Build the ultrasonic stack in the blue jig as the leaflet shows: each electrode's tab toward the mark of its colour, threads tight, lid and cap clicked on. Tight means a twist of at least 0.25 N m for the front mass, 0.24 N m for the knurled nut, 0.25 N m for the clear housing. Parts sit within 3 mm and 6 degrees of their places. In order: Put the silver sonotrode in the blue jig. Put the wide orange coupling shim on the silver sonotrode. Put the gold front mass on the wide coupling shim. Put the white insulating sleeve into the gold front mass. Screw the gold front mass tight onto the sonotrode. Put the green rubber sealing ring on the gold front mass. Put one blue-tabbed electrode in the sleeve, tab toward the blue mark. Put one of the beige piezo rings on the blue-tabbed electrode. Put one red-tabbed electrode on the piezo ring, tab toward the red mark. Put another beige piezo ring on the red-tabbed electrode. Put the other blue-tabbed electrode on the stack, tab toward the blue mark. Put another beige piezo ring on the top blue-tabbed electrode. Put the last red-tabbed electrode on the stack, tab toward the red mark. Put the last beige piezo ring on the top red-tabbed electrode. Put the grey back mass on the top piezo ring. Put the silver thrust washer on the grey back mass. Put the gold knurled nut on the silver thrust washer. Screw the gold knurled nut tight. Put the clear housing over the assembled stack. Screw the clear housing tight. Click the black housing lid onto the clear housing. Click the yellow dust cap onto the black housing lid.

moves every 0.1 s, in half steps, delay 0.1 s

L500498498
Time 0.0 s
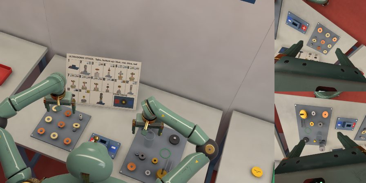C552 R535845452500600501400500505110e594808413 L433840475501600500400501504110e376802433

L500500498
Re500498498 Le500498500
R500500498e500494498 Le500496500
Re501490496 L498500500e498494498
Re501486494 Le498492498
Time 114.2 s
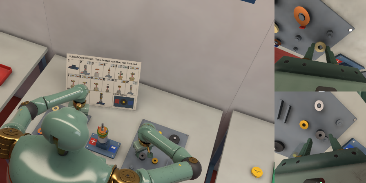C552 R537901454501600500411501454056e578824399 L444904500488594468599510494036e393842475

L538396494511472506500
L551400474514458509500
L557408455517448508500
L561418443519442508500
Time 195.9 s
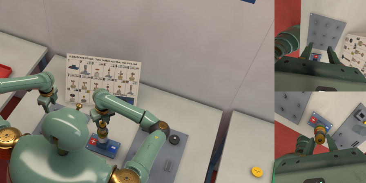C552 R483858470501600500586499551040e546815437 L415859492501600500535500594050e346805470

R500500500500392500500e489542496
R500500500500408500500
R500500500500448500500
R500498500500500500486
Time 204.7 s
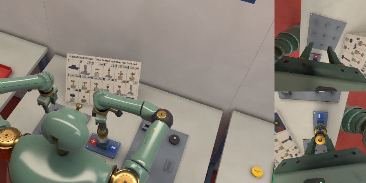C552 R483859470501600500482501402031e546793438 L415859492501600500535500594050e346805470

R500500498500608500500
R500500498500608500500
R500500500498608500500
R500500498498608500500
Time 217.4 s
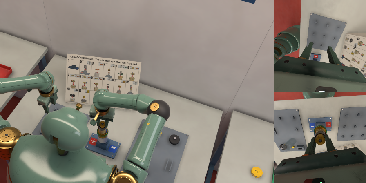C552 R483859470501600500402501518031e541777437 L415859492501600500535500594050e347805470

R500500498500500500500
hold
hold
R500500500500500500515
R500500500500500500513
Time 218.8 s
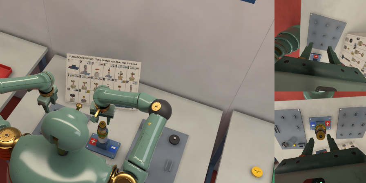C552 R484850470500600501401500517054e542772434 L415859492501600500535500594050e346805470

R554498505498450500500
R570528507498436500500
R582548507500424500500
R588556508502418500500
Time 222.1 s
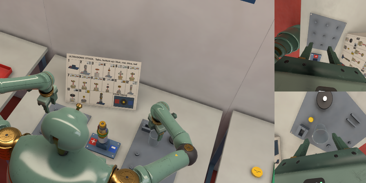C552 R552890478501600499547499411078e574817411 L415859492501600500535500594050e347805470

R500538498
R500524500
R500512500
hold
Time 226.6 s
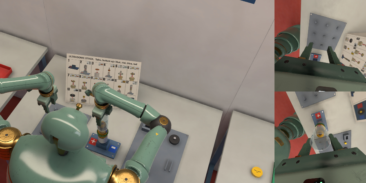C552 R483847470501600500541500591059e546806438 L415859492501600500535500594050e346805470

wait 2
R500500498
R500504498
R500508498
R500510500
R500516500
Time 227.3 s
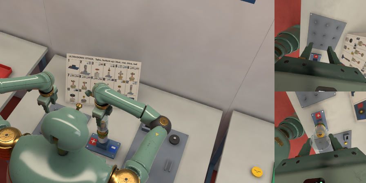C552 R483848470501600500541500591059e546806438 L415859492501600500535500594050e346805470

R500524498
R500534498
R500538500
R500530500
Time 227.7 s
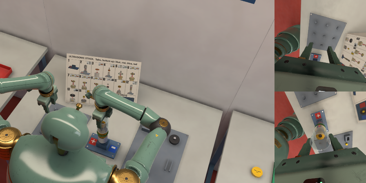C552 R483853470501600500541500591059e546811438 L415859492501600500535500594050e346805470

R500520498
hold
R500502498
R500502500500500500500
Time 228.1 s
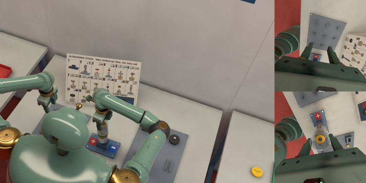C552 R483858470501600500541499591059e546814437 L415859492501600500535500594050e346805470

hold
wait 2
R500502498500546500500
R500502498500592500500
R500502498500614500500
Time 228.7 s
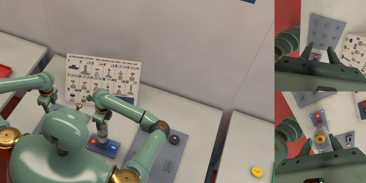C552 R483858470501600501551499586059e546813437 L415859492501600500535500594050e346805470

R500502498500614498500
R500502498500614498500
R500502498500616500500e500466502
R500502498500616500500
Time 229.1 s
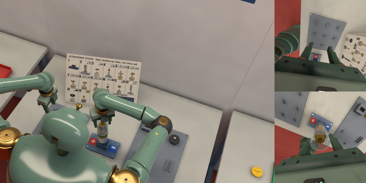C552 R483858470501600501598499521059e548804438 L415859492501600500535500594050e347805470

R500502498498614500500
R500502498498614498500
R500502500500614498500
R500502500500614498500
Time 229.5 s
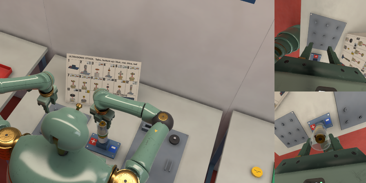C552 R483858470501600501581500442059e547796438 L415859492501600500535500594050e347805470

R500502498500614500500
R500502498500614500500
R500502500498614500500
R500502500498614500500
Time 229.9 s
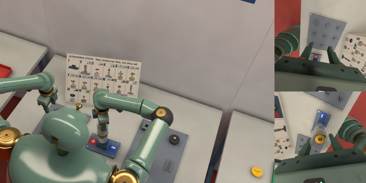C552 R483858470501600501513501401059e546788438 L415859492501600500535500594050e347805470

R500502498500614500500
R500502498500616500500
R502502498500616500500
R502502498498614498500
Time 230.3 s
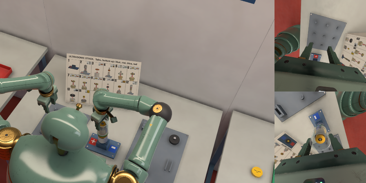C552 R483858470501600501435501424059e542779437 L415859492501600500535500594050e347805470

R500502498498614498500
R500502498500614498500
R502502498500614498500
R502502498500614500500
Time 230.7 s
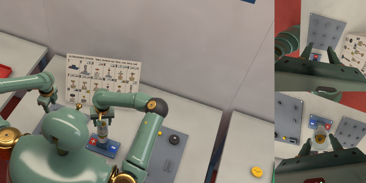C552 R483858470501600501400501496059e537771436 L415859492501600500535500594050e347805470

R502502498500614498500e471468494
R500502498500614498500e482484498
R502502498500606498500e488488498
R502502498500568500500
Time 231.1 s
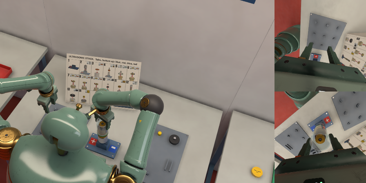C552 R483858470501600501429500571059e532764434 L415859492501600500535500594050e347805470

R500502498500528500500
hold
hold
R500500500500500500500
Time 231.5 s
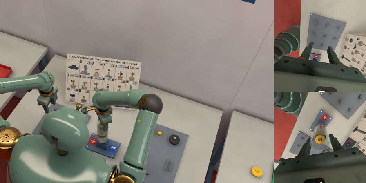C552 R483858470501600501455500589058e531763434 L415859492501600500535500594050e347805470

hold
hold
hold
R500498500500500500500
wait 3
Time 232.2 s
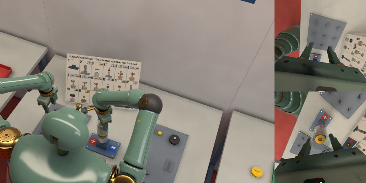C552 R483858470501600501455500589058e531763434 L415859492501600500535500594050e347805470

R500498498500500500515
R500500498500500500510
hold
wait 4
R500500498500470500500
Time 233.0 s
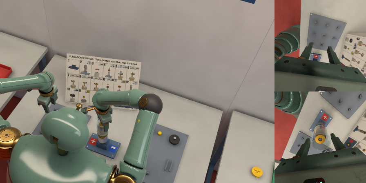C552 R483858470501600501455500589068e531763434 L415859492501600500535500594050e347805470

R498500498500428500500
R500502498500400500500
R500500500500392500500
R500500500500390500500
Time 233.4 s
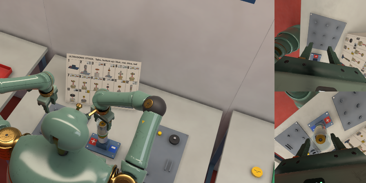C552 R483858470501600501416501555068e535768435 L415859492501600500535500594050e346805470

R500500500500392500500
R500500498500392500500
R498498498500392500500
R500498500500392500500
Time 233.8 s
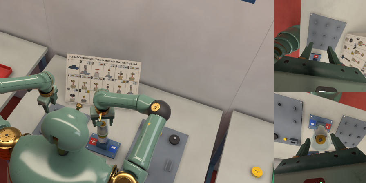C552 R483858470501600501402501479068e541777437 L415859492501600500535500594050e346805470

R500500500500392500500
R500500500500392500500
R498500498500392500500
R498500498500392500500
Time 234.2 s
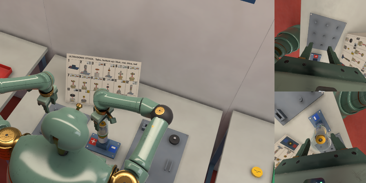C552 R483858470501600501445501416068e545785437 L415859492501600500535500594050e346805470

R500500498500392500500
R502500500500392500500
R500500500500392500500
R498500500500392500500
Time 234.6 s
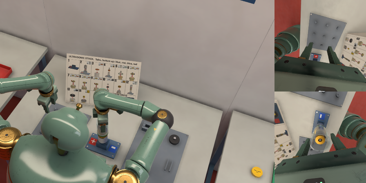C552 R483858470501600500520500402068e547793438 L415859492501600500535500594050e346805470

R498500498500392500500
R500500498500392500500
R500500498502392500500
R500500500502392500500
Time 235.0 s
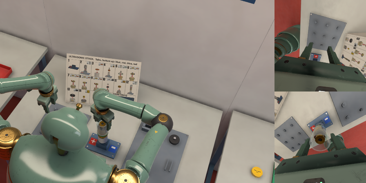C552 R483858470501600500584499445068e547801438 L415859492501600500535500594050e346805470

R500498500500392500500
R500498500500392500500
R500500498500392500500
R498500498500392500500
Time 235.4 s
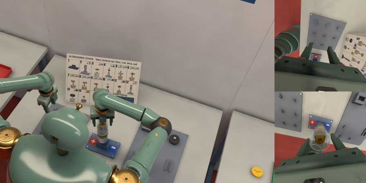C552 R483858470501600500598499520068e547808437 L415859492501600500535500594050e346805470

R498500500500392500500e490542498
R500500500500392500500
R500500498500392500500
R500498498500418500500
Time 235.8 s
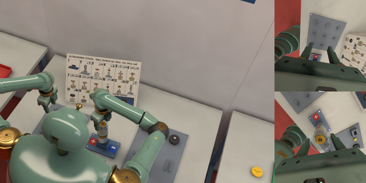C552 R483858470501600500555499583068e546816437 L415859492501600500535500594050e346805470

R500500500500462500486
R500500500500518500500
R498500498500570500500
R500500498500600500500e507470504
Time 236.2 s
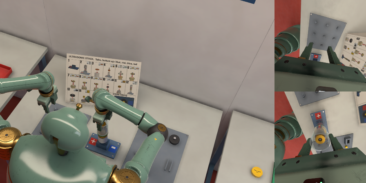C552 R483858470501600500543499590058e545819437 L415859492501600500535500594050e347805470

R500500498500608500500
R500500500500608500500
R500500500500608498500
R500500498500608498500
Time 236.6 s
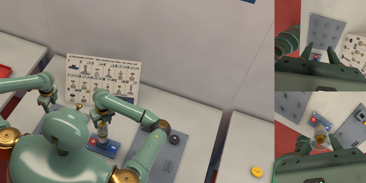C552 R483858470501600500594499535058e547812437 L415859492501600500535500594050e347805470

R500500498500608498500
R500500500500608498500e500466502
R500500500500608500500
R500500498500608500500
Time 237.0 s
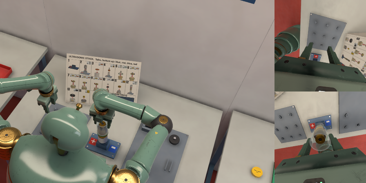C552 R483858470501600501591500459058e547804438 L415859492501600500535500594050e346805470

R500500498500608500500
R500500500498608500500
R500500498498608498500
R500500498500608498500
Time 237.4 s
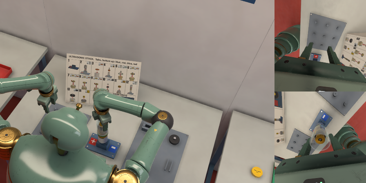C552 R483858470501600501535500406058e547796438 L415859492501600500535500594050e346805470

R502500498500608500500
R502500498500608500500
R500500498500610500500
R500500498500608500500
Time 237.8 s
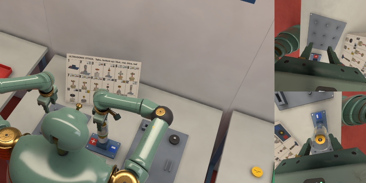C552 R483858470501600501459501409058e545788438 L415859492501600500535500594050e346805470

R500500498500608500500
R500500498500608500500
R500500498498608500500
R500500498498608500500
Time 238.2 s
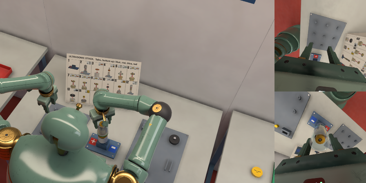C552 R483858470501600501407501464058e543779437 L415859492501600500535500594050e347805470

R500500498500608498500
R500500498500608498500
R500502498500608498500
R500502498500608500500
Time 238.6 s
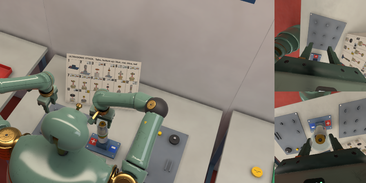C552 R483858470501600501409500541058e538771436 L415859492501600500535500594050e347805470

R500502498500608500500
R500500498498582498500
R500500498498540498500
hold
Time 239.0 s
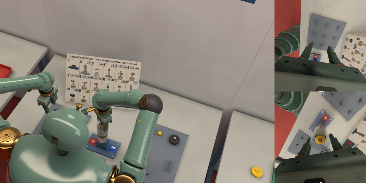C552 R483858470501600501452500588058e532764435 L415859492501600500535500594050e347805470

hold
R500500498500498500515
R500500498500498500510
hold
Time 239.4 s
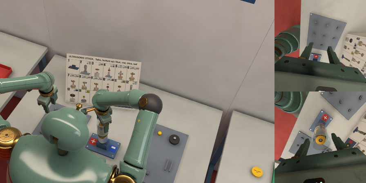C552 R483859470501600501453499588070e531763434 L415859492501600500535500594050e347805470

hold
R500500500500490500500
R498500500500452500500
R500498500500414500500
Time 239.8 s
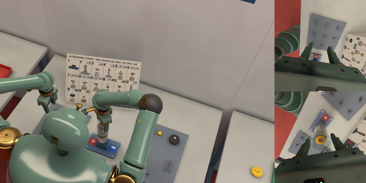C552 R483859470501600501448500585068e531763434 L415859492501600500535500594050e346805470

R500498498498396500500
R500500498500392500500
R500500500500392500500
R500500500500392500500
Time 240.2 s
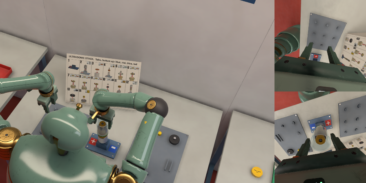C552 R483859470501600501404501527068e538771436 L415859492501600500535500594050e346805470

R500500500500392500500
R500500498500392500500
R500500498500392500500
R500500500500392500500
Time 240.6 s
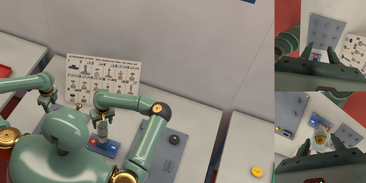C552 R483859470501600501413501451068e543780437 L415859492501600500535500594050e346805470

R500500500500392500500
R498498500500392500500
R500498498500392500500
R500500498500392500500
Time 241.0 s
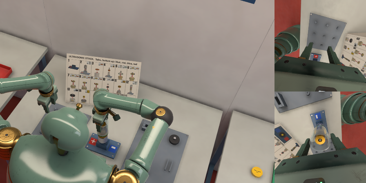C552 R483858470501600500473501404068e545788438 L415859492501600500535500594050e346805470

R500500498500392500500
R500500500500392500500
R500500500500392500500
R498500500500392500500
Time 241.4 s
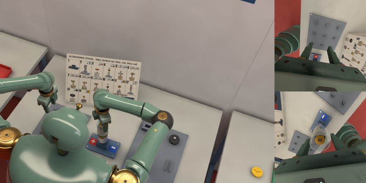C552 R483859470501600500548500413068e547796438 L415859492501600500535500594050e346805470

R498498498500392500500
R500498498502392500500
R500500500502392500500
R500500500500392500500
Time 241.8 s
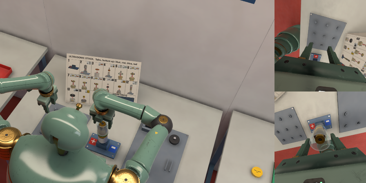C552 R483858470501600501596499472068e547804438 L415859492501600500535500594050e346805470

R500500500500392500500
R500500498500394500500e495542497
R500500498500394500500
R498500498500392500500
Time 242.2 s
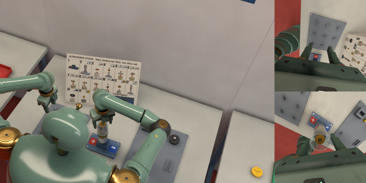C552 R483859470501600501588499547068e547812437 L415859492501600500535500594050e346805470

R498500500500392500500
R500500500500402500500
R502500500500440500500
R500500498500488500486
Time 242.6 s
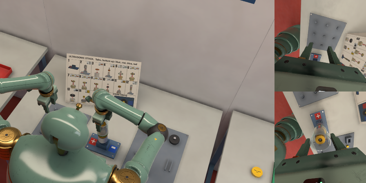C552 R483859470501600500535499594068e545819437 L415859492501600500535500594050e347805470

R500500498500544500500e502490502
R500498498500586500500
R500498500500606500500
R500500500500610498500
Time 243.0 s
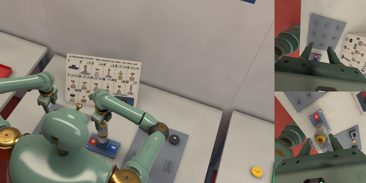C552 R483859470501600501566499575058e546817437 L415859492501600500535500594050e347805470

R500500498500610498500e503466505
R500500498500608498500
R500500500500608498500
R500500500500608500500
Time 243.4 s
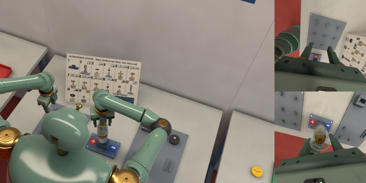C552 R483859470501600501600499506059e547810437 L415859492501600500535500594050e347805470

R500500498500608498500
R500500498500608498500
R500500498498608500500
R500500498498608500500
